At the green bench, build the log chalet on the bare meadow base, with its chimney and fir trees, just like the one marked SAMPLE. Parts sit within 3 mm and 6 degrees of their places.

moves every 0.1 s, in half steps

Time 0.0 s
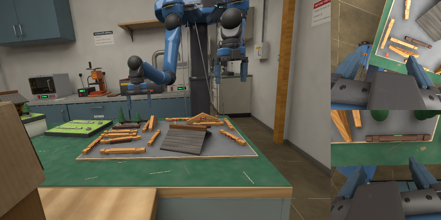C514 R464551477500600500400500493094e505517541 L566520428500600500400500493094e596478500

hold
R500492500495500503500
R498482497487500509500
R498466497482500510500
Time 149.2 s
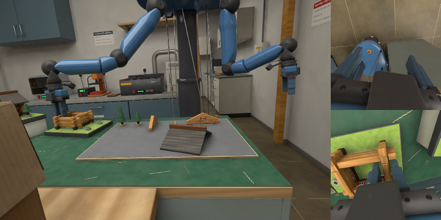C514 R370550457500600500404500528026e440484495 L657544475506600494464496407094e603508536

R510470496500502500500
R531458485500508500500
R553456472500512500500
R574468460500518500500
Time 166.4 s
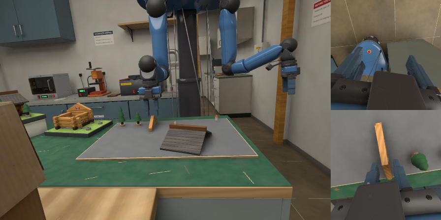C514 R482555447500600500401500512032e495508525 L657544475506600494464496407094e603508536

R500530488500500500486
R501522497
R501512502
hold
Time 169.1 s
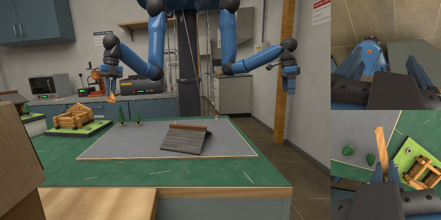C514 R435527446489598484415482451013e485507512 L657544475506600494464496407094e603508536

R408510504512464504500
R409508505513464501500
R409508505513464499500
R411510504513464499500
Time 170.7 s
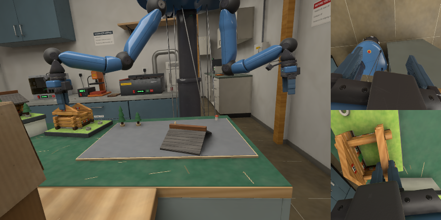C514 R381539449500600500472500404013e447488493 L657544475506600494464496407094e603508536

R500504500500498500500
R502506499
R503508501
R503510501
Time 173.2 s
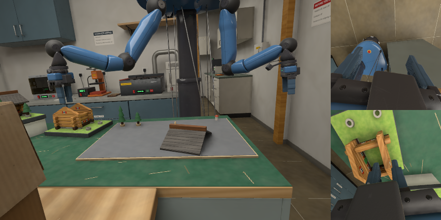C514 R387531447500600500460500409026e450490492 L657544475506600494464496407094e603508536

R554498478499536498500
R554504478501538497500
R554506480502538499500
R554506480500536500500
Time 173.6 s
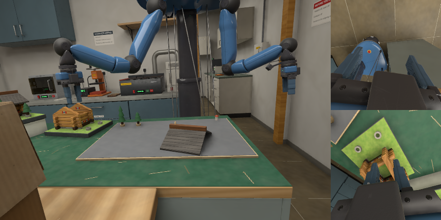C514 R399531442500600500435500424032e457494492 L657544475506600494464496407094e603508536

R554504480498536501500
R554504480498536501500
R554504480497536499500
R553504479497536499500
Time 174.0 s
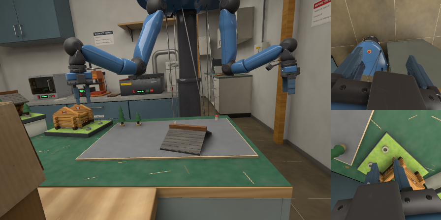C514 R411532437499600499417498445032e465497493 L657544475506600494464496407094e603508536

R553504479497536499500
R553504479497536499500
R554506480497536499500
R554504480497536499500
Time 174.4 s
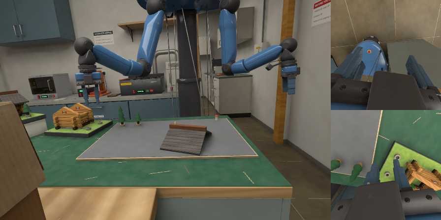C514 R423534432498600497405497470032e471499494 L657544475506600494464496407094e603508536

R556504479499536498500
R554504478499536498500
R554506480499536498500
R554504480499536498500
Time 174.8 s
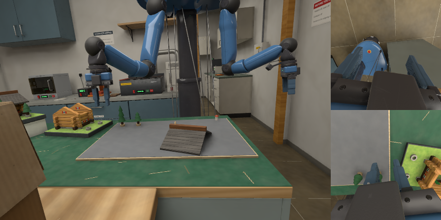C514 R434535428498600497400498494032e476501494 L657544475506600494464496407094e603508536

R554504480501536497500
R554504480501536497500
R554504480501538497500
R554504480499538498500
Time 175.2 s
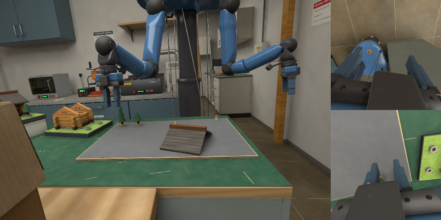C514 R447536423498600498403499526032e480501493 L657544475506600494464496407094e603508536

R554506480501536497500
R554504480501536497500
R554504480501536497500
R554504480501536497500
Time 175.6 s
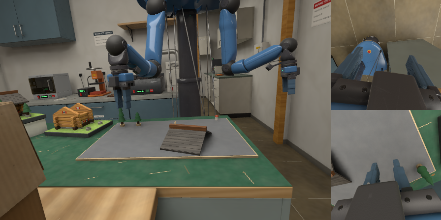C514 R459537419499600499415500552032e484501492 L657544475506600494464496407094e603508536

R554504480502536499500
R554504480502536499500
R554504480502536499500
R553502479499536498500
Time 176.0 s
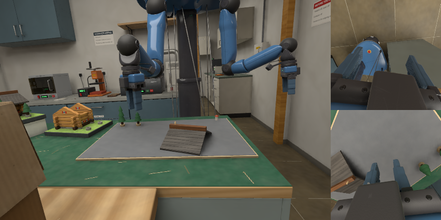C514 R471538414499600500432499574032e487501489 L657544475506600494464496407094e603508536

R553504479499536498500
R554504480500536500500
R556504479500538500500
R554504480499538498500
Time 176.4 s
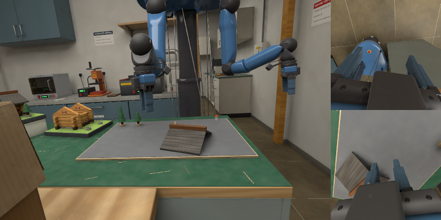C514 R483539409499600500456500590032e491500486 L657544475506600494464496407094e603508536

R554504480499536498500
R554504480500536500500
R554504480500536500500
R554504480500536500500
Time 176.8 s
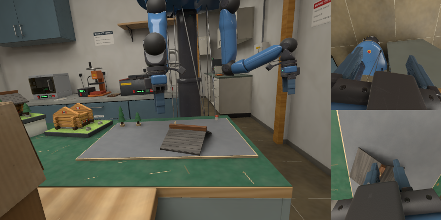C514 R495540405500600500483500599032e495498483 L657544475506600494464496407094e603508536

R554504480500536500500
R554504478499536498500
R553504479497536499500
R554504480500536500500
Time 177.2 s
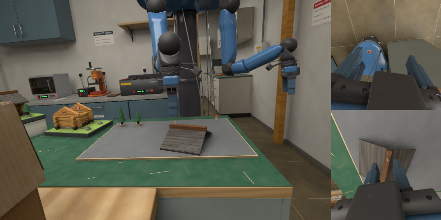C514 R506541400500600500508500600032e499495478 L657544475506600494464496407094e603508536

R554504480500536500500
R550506483500534500500
R544508484499530498500
R533506489499524498500
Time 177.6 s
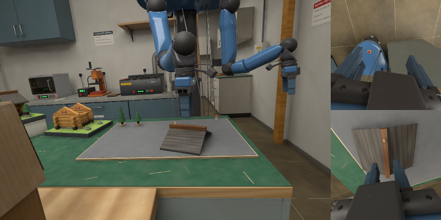C514 R519543396500600501536500593032e504492474 L657544475506600494464496407094e603508536

R521506492500514500500
R510504496500506500500
R503500498
hold
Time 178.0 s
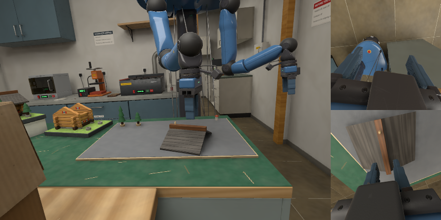C514 R522544395500600500543500590032e506491472 L657544475506600494464496407094e603508536

hold
R487514506
R475530513
R477540512
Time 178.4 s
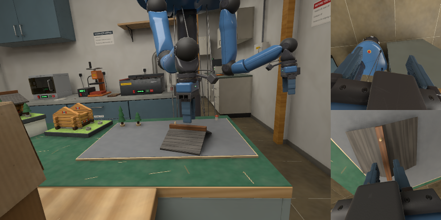C514 R518548396500600500543500591032e504492474 L657544475506600494464496407094e603508536

R485542507500502500486
R492530503
R498518501498500501500
R500508500
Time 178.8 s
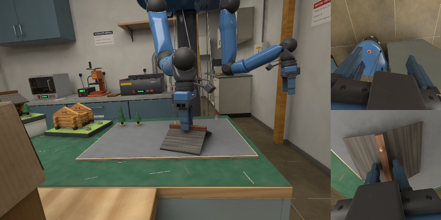C514 R517554397500600500543500590024e503493475 L657544475506600494464496407094e603508536

hold
hold
R501500502500500500482
hold
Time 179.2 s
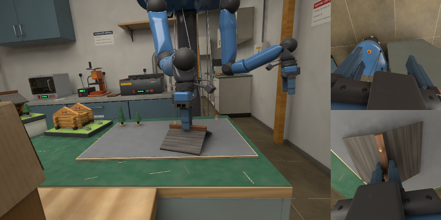C514 R517554397499600500543500590013e503493475 L657544475506600494464496407094e603508536

R500500500
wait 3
R500486500497500499500
R499468498494500499500
R501444497486500497500
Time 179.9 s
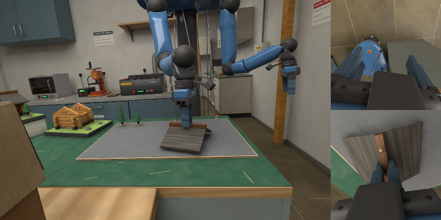C514 R517551396500600498543502590013e503494477 L657544475506600494464496407094e603508536

R501424497479500497500
R497406499473498495500
R494394499471496495500
R490392504469496496500
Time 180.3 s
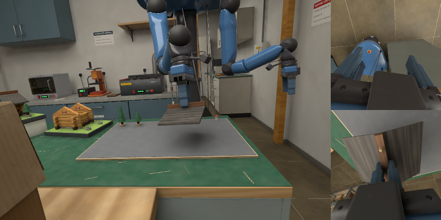C514 R517531396504597478542519589013e502498484 L657544475506600494464496407094e603508536

R485392507470494497500
R478396514475490502500
R470402524482488504500
R455414538485484510500
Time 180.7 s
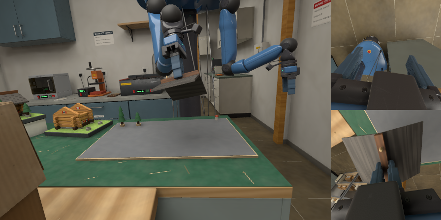C514 R512508399505591460536536586013e500500488 L657544475506600494464496407094e603508536

R441432549485478514500
R430464558488476519500
R422492563492474524500
R418510561497474525500
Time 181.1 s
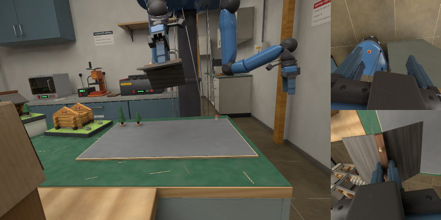C514 R497499412501587452514548587013e495504497 L657544475506600494464496407094e603508536

R417518559503474527500
R417522557505474527500
R416522555508474528500
R417520552510476527500
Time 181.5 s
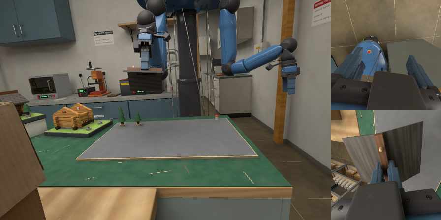C514 R482502423495588453491546588013e492507509 L657544475506600494464496407094e603508536

R416520550511476526500
R415522549513474525500
R411522546515474524500
R412522544517474523500
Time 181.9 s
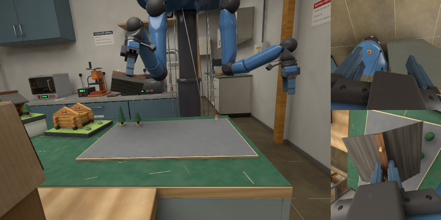C514 R463507434487590459466535587013e491507515 L657544475506600494464496407094e603508536

R411522542517474523500
R410522540517474520500
R408522538521474518500
R405520536520472516500
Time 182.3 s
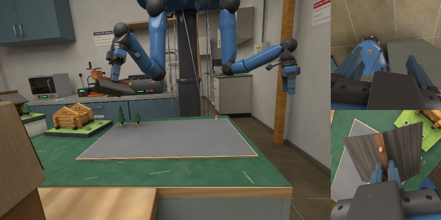C514 R441512444480593468442515580013e488507515 L657544475506600494464496407094e603508536

R403520533520472513500
R401522531522472512500
R400522529522470510500
R401522527520468506500
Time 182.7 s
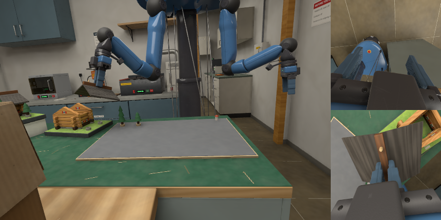C514 R420517451478595478425498566013e480506510 L657544475506600494464496407094e603508536

R400522525520468502500
R401522522521470499500
R403520518521470496500
R410520514520470490500
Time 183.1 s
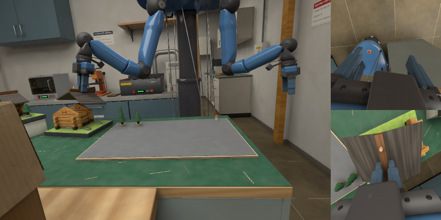C514 R399522456484598488411491545013e466501504 L657544475506600494464496407094e603508536

R419520513518474487500
R435528510515480483500
R455534507512484485500
R477530505508490490500
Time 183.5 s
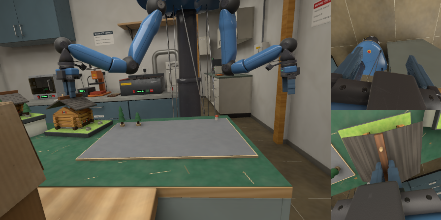C514 R386527458496600497405497531013e452493499 L657544475506600494464496407094e603508536

R493522504506498494500
R498510501
hold
hold
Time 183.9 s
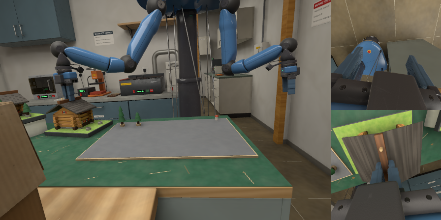C514 R384531458500600500404500528013e450492498 L657544475506600494464496407094e603508536

R501500502
hold
R501502502499498498500
R500506500
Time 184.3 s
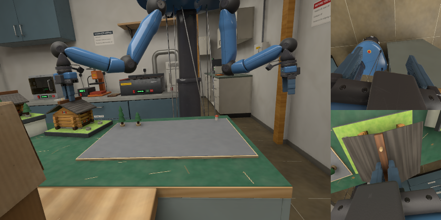C514 R384532459500600500404500528013e451492498 L657544475506600494464496407094e603508536

R500506500
R502506499
R503508501
R501510502
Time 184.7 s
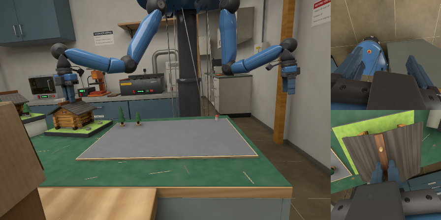C514 R384533459500600500404501527013e451492499 L657544475506600494464496407094e603508536

R498508501
R500506500
R500504500
hold
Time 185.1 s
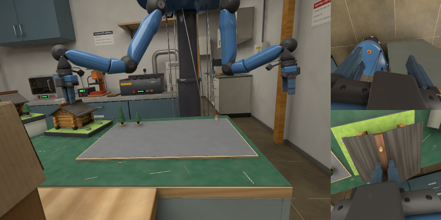C514 R384535459500600499404500527013e451493499 L657544475506600494464496407094e603508536

hold
R500504500500500500513
hold
hold
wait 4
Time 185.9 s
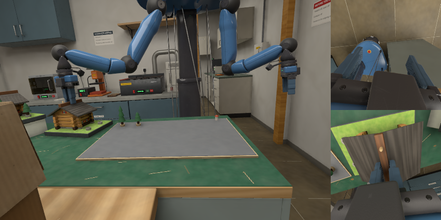C514 R384535459500600499404501527024e451493499 L657544475506600494464496407094e603508536

hold
R500496500
R500484500499500503500
R500468500499500506500
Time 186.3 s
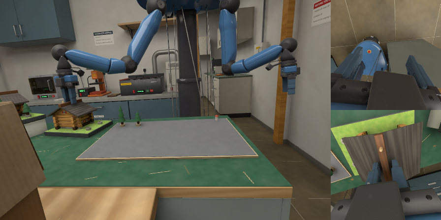C514 R384534459500600499404500527026e451493499 L657544475506600494464496407094e603508536

R503446498493500511500
R510430496487500517500
R533434496485500521500
R558450494485498521510
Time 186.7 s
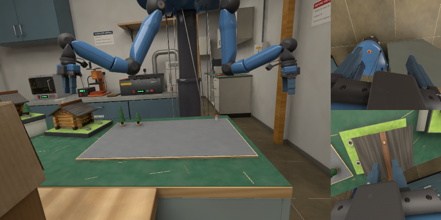C514 R387521458487599491404490528026e456496501 L657544475506600494464496407094e603508536

R584482495490498514500
R601510496494498506500
R608522496496498500500
R611526496495498496500
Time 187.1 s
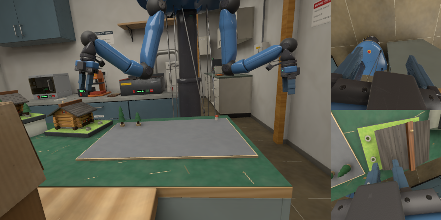C514 R405519457480597485405485527029e473504508 L657544475506600494464496407094e603508536

R611526496497498495500
R609524498499498494500
R611524496499496491500
R611526496501496490500
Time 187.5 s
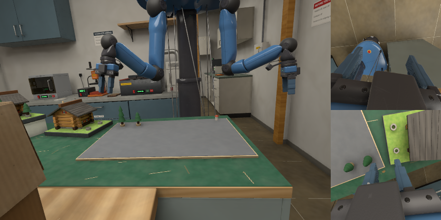C514 R432525456484597483404489526036e488507517 L657544475506600494464496407094e603508536

R612526498503498489500
R612526498503498489500
R612526498504498488500
R612524498505498490500
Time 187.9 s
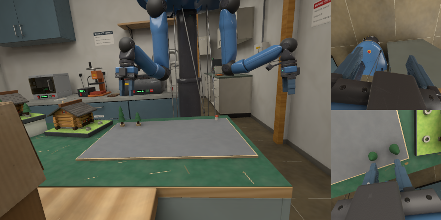C514 R453530455490598484403494524036e496508527 L657544475506600494464496407094e603508536

R610524499505498490500
R610526499508498490500
R610524499508496490500
R613524500506496491500
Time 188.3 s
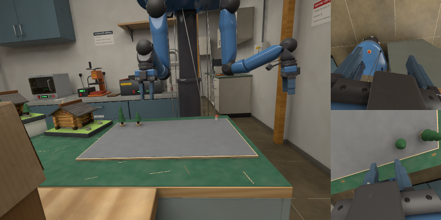C514 R480536455497599490403500522036e496508533 L657544475506600494464496407094e603508536

R612526501507498493500
R610526499508498495500
R609524498508498497500
R609524498508498497500
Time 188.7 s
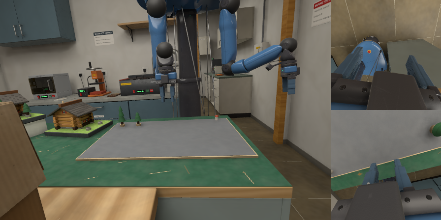C514 R505541454500600495402501521036e493508532 L657544475506600494464496407094e603508536

R609524500508498497500
R610522499506498499500
R609524498
R609524498
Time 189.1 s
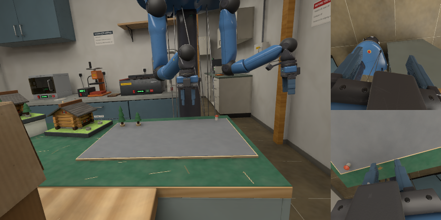C514 R529546454499600499402500520036e495508524 L657544475506600494464496407094e603508536

R609524498
R608524499502498499500
R593522498
R574520498
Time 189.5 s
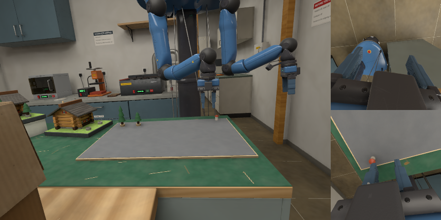C514 R551551453499600500402499519036e503507515 L657544475506600494464496407094e603508536

R549516500
R528512499
R512506500499498498500
hold
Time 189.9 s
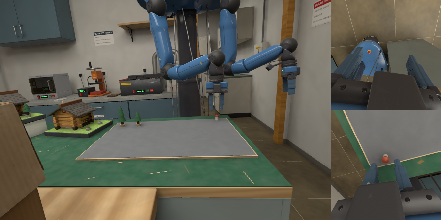C514 R558554453500600500402500519036e506506512 L657544475506600494464496407094e603508536

hold
hold
R500518500
R499536498
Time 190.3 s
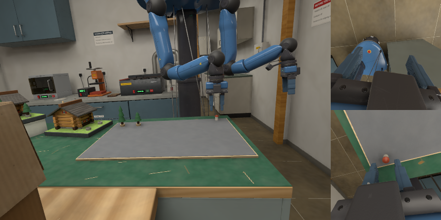C514 R558555453500600499402500518036e506506512 L657544475506600494464496407094e603508536

R497540499
R498538501500500500485
R500528500
R500516500
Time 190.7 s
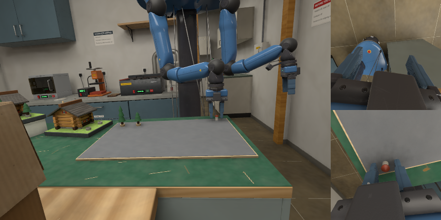C514 R558563453500600500402500518036e505507512 L657544475506600494464496407094e603508536

R500506500
hold
hold
R500500500500500500479
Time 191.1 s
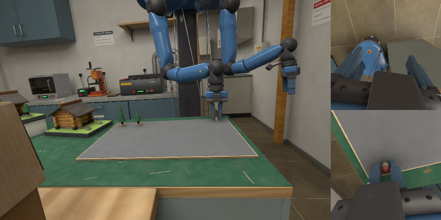C514 R558564453500600500402500518021e505507513 L657544475506600494464496407094e603508536

hold
hold
hold
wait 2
R497486499500502500500
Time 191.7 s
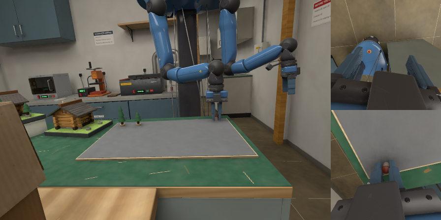C514 R558564453500600500402500519017e505507513 L657544475506600494464496407094e603508536

R488474500500504500500
R465468501500510500500
R439466500500518500500
R416466498500524500500
